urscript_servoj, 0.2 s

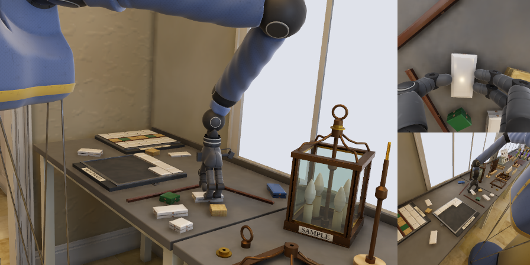R joints 80 71 -121 117 -54 -20 -99, 485 -473 19, 0 1 -100, -65 -76 0, 42, tips 0 -35 159, 15 30 160, -15 30 160. Torso joints 856. Base. Camera -726 -1179 553, 83 52 -22, 54 -84 6
servoj([1.3927, 1.2424, -2.1136, 2.0419, -0.9352, -0.3519, -1.7347])
rq_move(185)
set_thumb([0.000, -0.035, 0.159])
set_index([0.015, 0.030, 0.160])
set_middle([-0.015, 0.030, 0.160])
set_torso([0.856])
set_base([0.000, 0.000, 0.0000])

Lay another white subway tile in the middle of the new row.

rq_move(210)
set_thumb([0.000, -0.032, 0.157])
set_index([0.015, 0.028, 0.160])
set_middle([-0.015, 0.028, 0.159])
set_base([0.000, 0.000, -0.0001])
